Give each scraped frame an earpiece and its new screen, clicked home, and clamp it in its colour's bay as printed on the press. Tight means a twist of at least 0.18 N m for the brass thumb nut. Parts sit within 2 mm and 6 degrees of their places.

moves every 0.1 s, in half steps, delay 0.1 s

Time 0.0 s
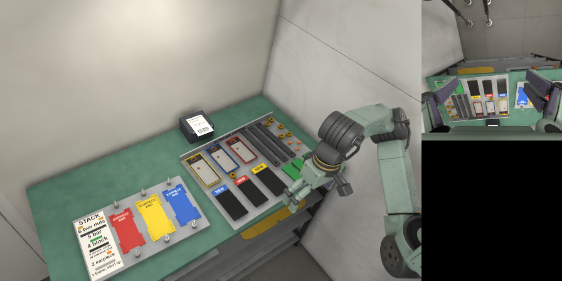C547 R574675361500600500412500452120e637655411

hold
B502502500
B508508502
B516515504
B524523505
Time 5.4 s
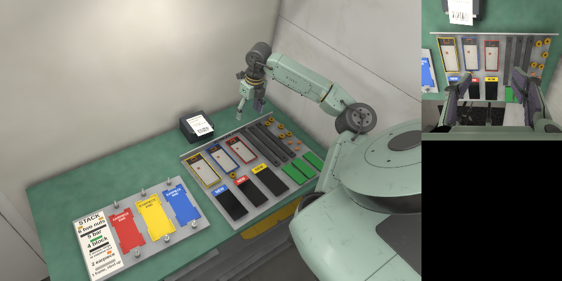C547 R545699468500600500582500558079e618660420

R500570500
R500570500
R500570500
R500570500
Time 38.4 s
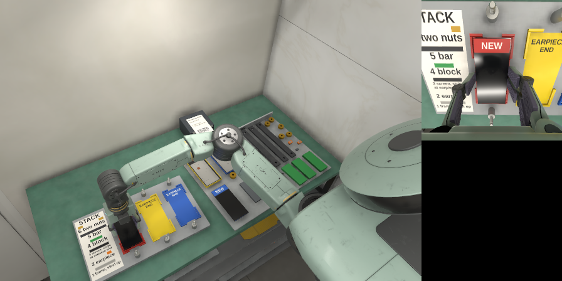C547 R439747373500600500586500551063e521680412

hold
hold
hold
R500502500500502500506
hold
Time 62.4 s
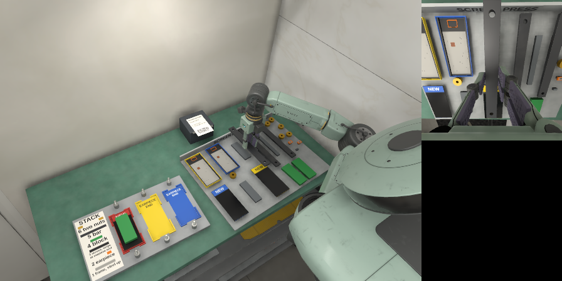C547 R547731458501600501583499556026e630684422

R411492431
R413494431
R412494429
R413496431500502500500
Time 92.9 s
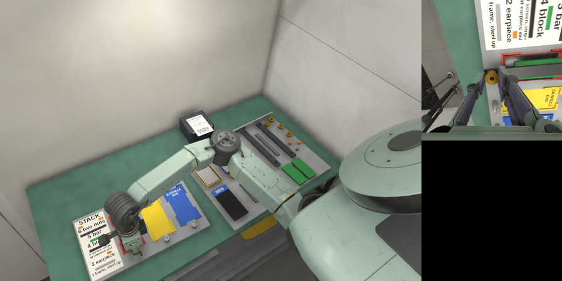C547 R452740351500600500467500595026e519685412

R502500500500614500500e502488498
R500500500500616498500
R500500500500614498500
R500500500500616500500
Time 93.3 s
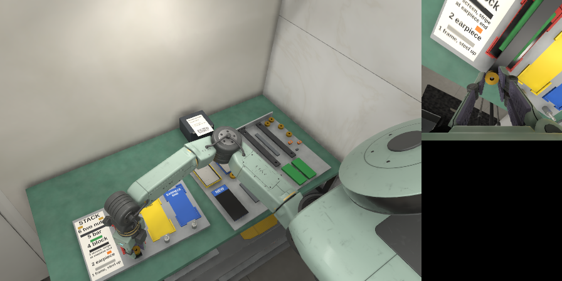C547 R452740351500600500548500588026e519682411

R500500500500616500500
R500500500500616500500
R500500500500616500500
R500500500500616500500
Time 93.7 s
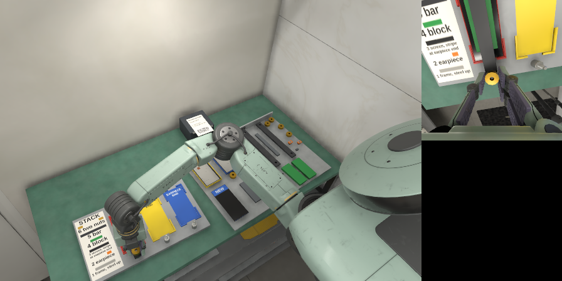C547 R452740351500600500597500523026e520677411

R500500500498608500507e503484497
R500500500498570500500
R500500500500522500500
R500500500500460500500
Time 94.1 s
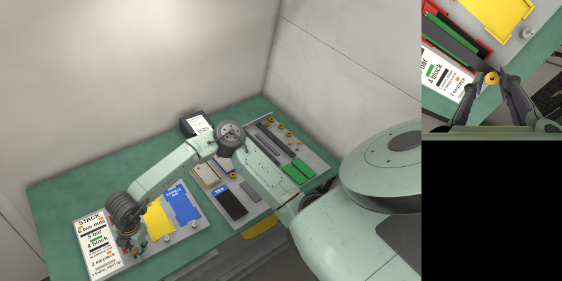C547 R452740351500600500593500463033e521673410

R500500498500412500500
R500500500500390500500
R500500500502384500500
R500500500502386500500
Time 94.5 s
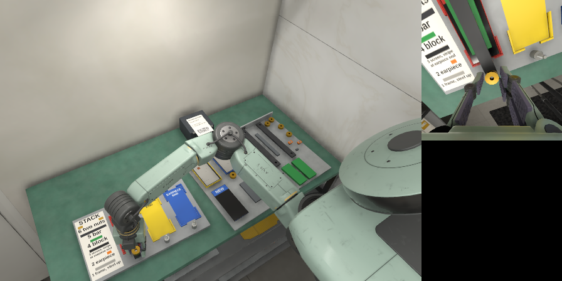C547 R452740351500600500597500523033e520676410

R500500500500384500500
R500500500500384500500
R500500500500386500500
R500500498500384500500
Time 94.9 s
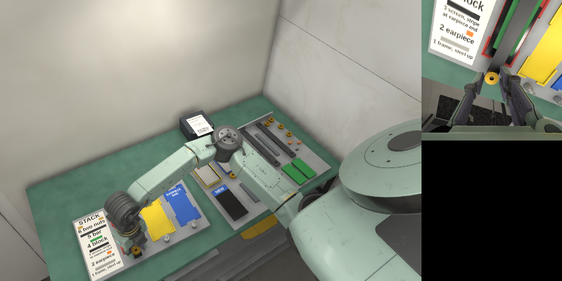C547 R452740351500600500548500587033e520680411

R500502498500384500500e495526503
R500500500500384500500
R502500500500384500500
R500500500500388500500
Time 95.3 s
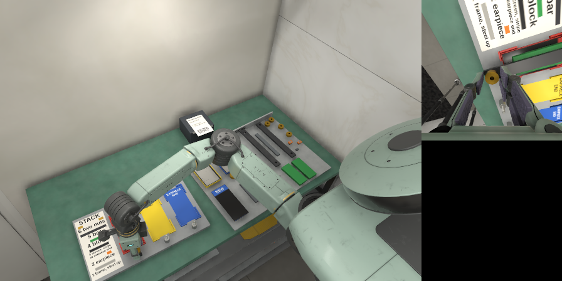C547 R452740351500600500467500595033e519685412

R500500502500386500500
R500500502500386500500
R502500500500384500500
R502500500500386500500
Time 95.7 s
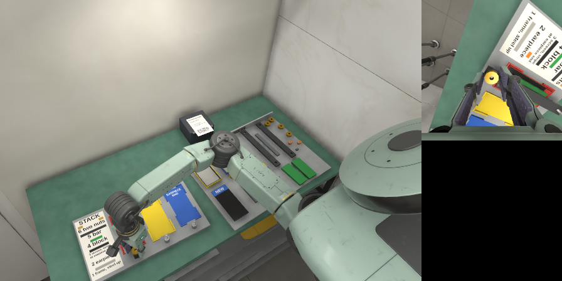C547 R452740351500600500408500540033e518687412

R500500500500384500500
R500502502500386500500
R500502500500386500500
R500500500500382502500e500516502
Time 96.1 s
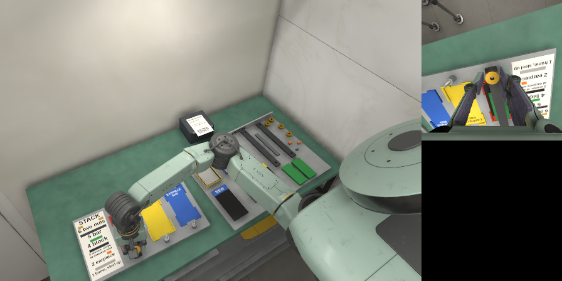C547 R452740351500600500409500459033e518690412

R498498500500384502500
R500500502500384500500
R500500500502386500500
R500500500502384500500
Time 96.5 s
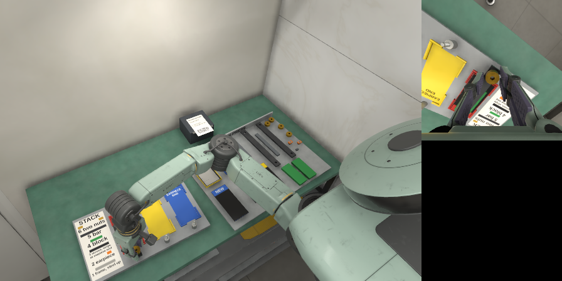C547 R452740352500600500469500405033e518692412

R498500500500394500491
R498500500500428500500
R500500500500472500500
hold
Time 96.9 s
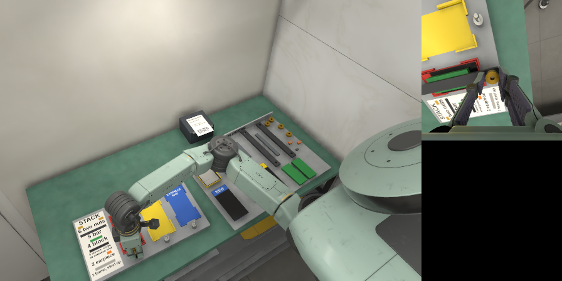C547 R452740351500600500531500405026e518693412

hold
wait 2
R502500502500546500500e500502500
R502500502500592500500
R502500500500616498500
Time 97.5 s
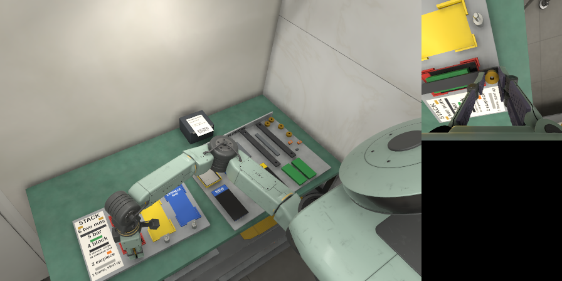C547 R452740351500600500521500402026e518694412

R502500500500618498500
R502500500500618500500
R502500500500616500500e503494503
R502500500500614500500
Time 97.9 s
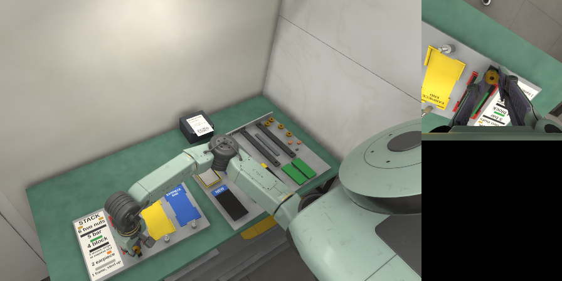C547 R452740351500600500441500419026e518691412

R502500500500614500500
R500500500500614500500
R500500500498616500500
R500500500498616500500e502492500
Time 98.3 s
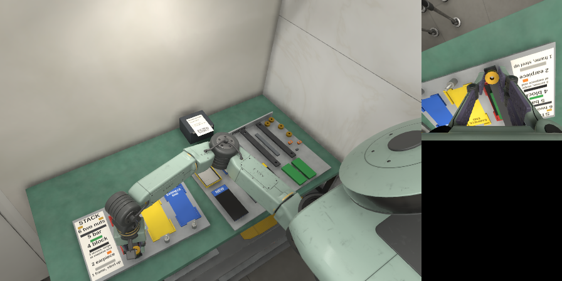C547 R452740351500600501401500488026e518689412

R500500500500614500500
R500500498500616500500
R498500500500616500500
R498500500500616500500
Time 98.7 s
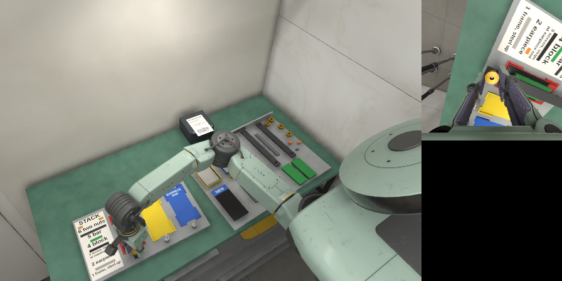C547 R452740351500600500425500566026e519687412

R498500500500614500500
R498500500500616500500e500490498
R498500500500614500500
R498500502500616500500
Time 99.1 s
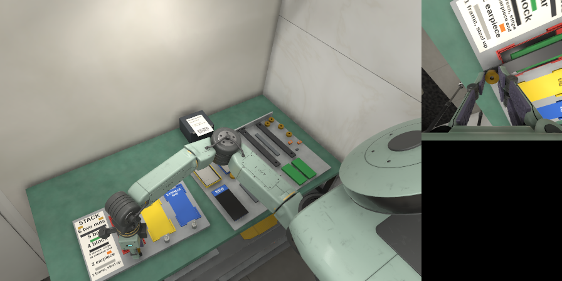C547 R452740351500600500498500600026e519684412

R498500502500614500500
R498500502500616500500
R498500502500616500500
R498500502500618500500
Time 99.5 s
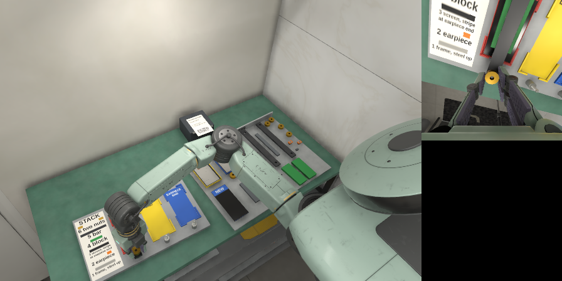C547 R452740351500600500572500569026e519680411

R500500502500618500500
R500500502500616500500e505480497
R500500502500610500507
R500500502500572500500
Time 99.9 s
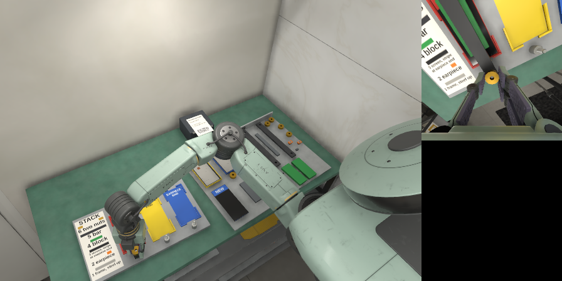C547 R452740351500600500600500493026e520675410

R500500502500520500500
R500500500500460500500
R500500500502414500500
R500500498502390500500
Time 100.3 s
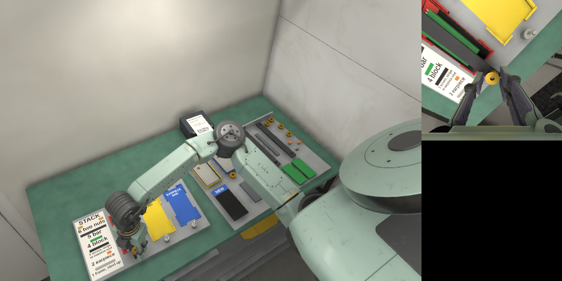C547 R452740351500600499596500473033e521674410

R500500498500384500500
R500500500500386500500
R500500500500388500500e497526505
R500500498500388500500
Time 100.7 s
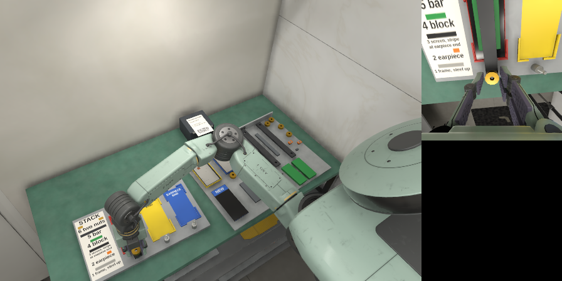C547 R452740351500600500586500552033e520679411

R500500498500386500500
R502500500502384500500
R500500500500386500500
R500502500500386500500
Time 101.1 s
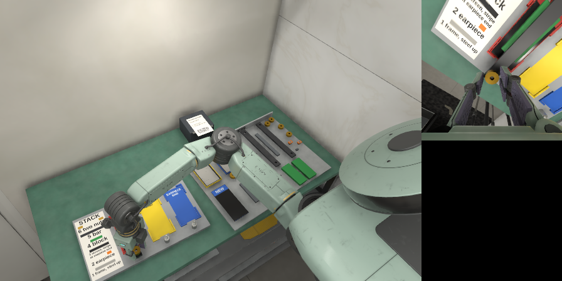C547 R452740351500600500520500598033e519683412

R500502500500386500500
R502500500500384502500
R502498500500386500500
R500500502500388500500e498520502
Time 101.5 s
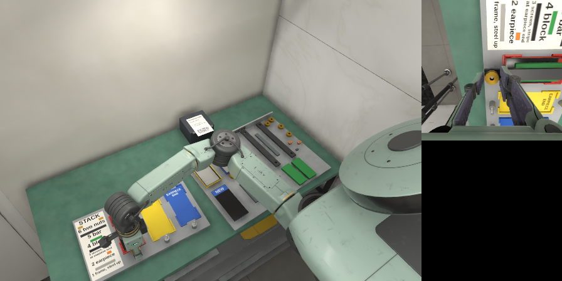C547 R452740351500600500442500581033e519686412

R500500500500386500500
R500500500500384500500
R500500500502386500500
R500502500500386500500
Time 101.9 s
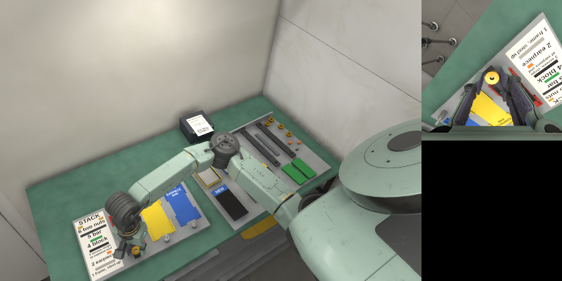C547 R452740351500600500401500512033e518689412

R500500500500384500500
R500500502500388500500
R500500502500388500500
R500500500500386500500
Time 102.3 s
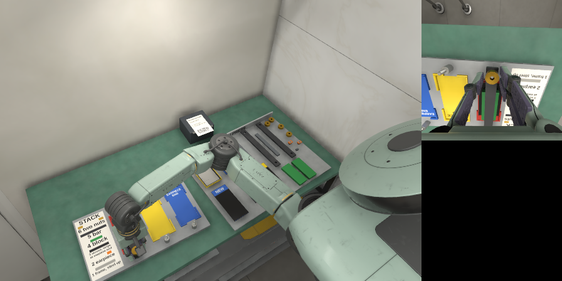C547 R452740351500600500423500436033e518691412

R498500500500386502500
R498500500500386502500e498512500
R500500500500392500491
R500500500500430500500
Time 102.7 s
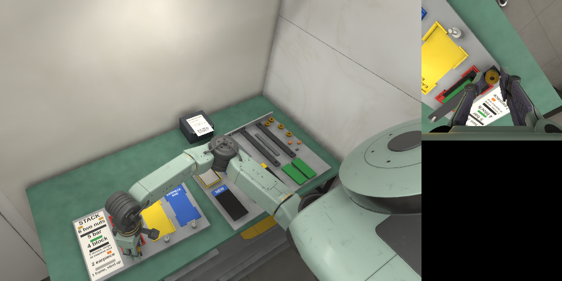C547 R452740351500600500495500400033e518693412

R500500500502470500500
hold
hold
R500500500500544500500
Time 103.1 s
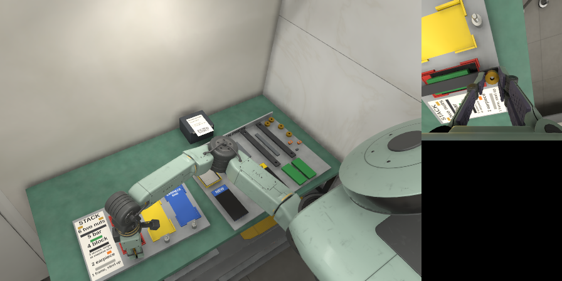C547 R452740351500600500527500404026e518694412

R500500500500588500500
R500500500500608500500e500496500
R500500500498608500500
R500500500500608500500
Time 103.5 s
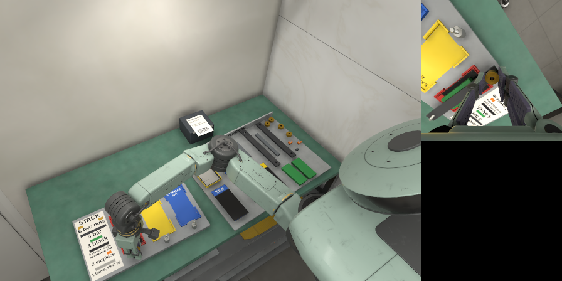C547 R452740351500600500478500402026e518693412

R500500500500608500500
R500500500500610500500
R500500500500610500500
R500500500500610500500e503496503
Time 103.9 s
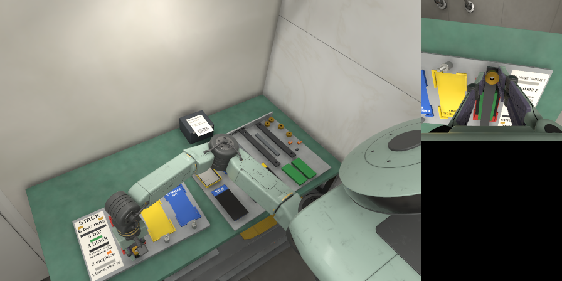C547 R452741351500600500416500446026e518691412

R500500500500608500500
R500500500500610500500
R500500500500610500500
R500500500500608500500
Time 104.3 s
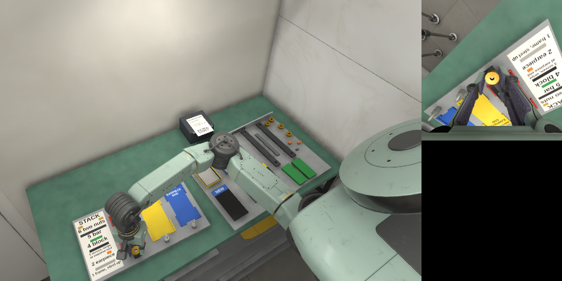C547 R452741351500600500402500522026e518689412

R500500500500608500500
R500500500500608500500
R500500500500608500500
R500500500500608500500e500492498
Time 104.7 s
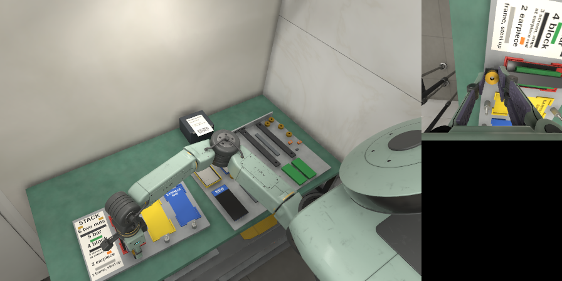C547 R452741351500600500447500585026e519686412

R500500502500610500500
R500500502500610500500
R500500502500610500500
R500500502500608498500
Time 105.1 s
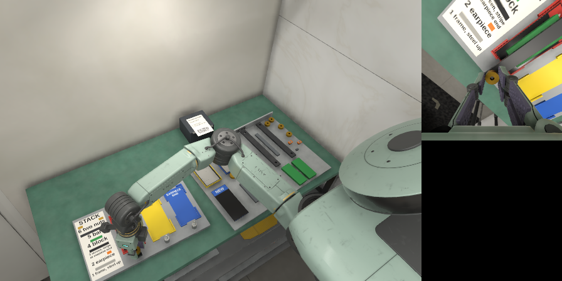C547 R452741351500600500522500598026e519684412

R500500502500600498490
R500500500500564500490
R500500500500530500490
R500500500500530500500
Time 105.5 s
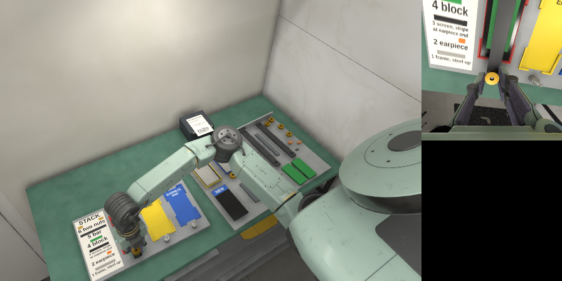C547 R452741351500600500577500563026e520680411

R500500500500546500500
R500500500500556500500
R500500498500558500500
R500500498500558500500
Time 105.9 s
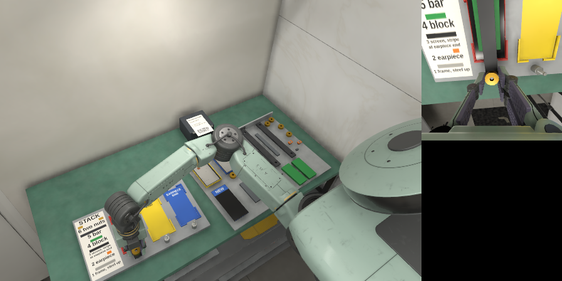C547 R452741351500600500592500539025e520678411

R500500498498560500500e502496500
R498500498498562500500
R498500500500558500500
R500500502500536500500
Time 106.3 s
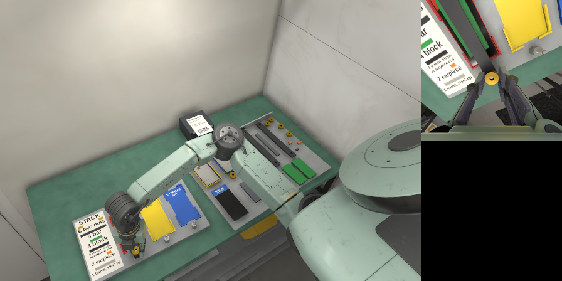C547 R452741351500600500600500498026e520677411

R500500502500516500500
hold
hold
R500500500500500500510
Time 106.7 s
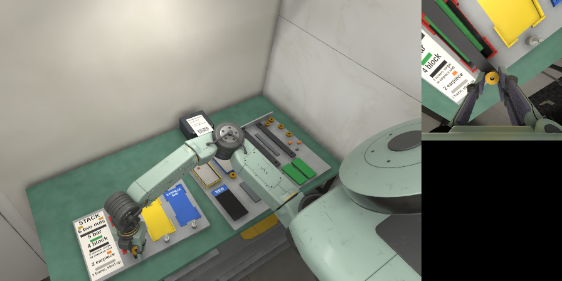C547 R452741351500600500598500482025e520676410

R500500500500500500509
hold
hold
hold
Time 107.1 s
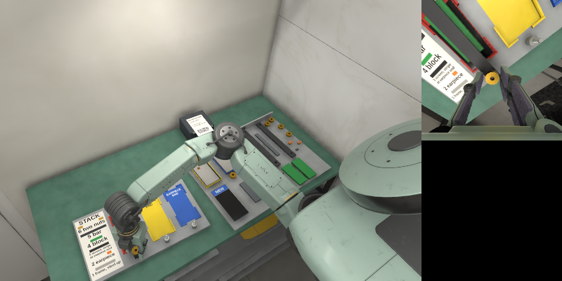C547 R452741351500600500598500482034e520676410

hold
R503478505
R510458512
R532462540500502500500
R554480568500504500500
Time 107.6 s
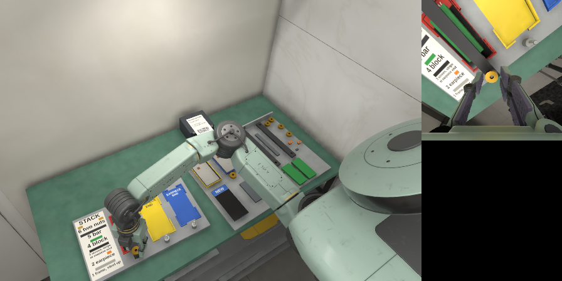C547 R452736352500600500598500482034e522674411

R567492585500506500500
R568494587500506500500e588500557
R568494587
R568494587500504498500
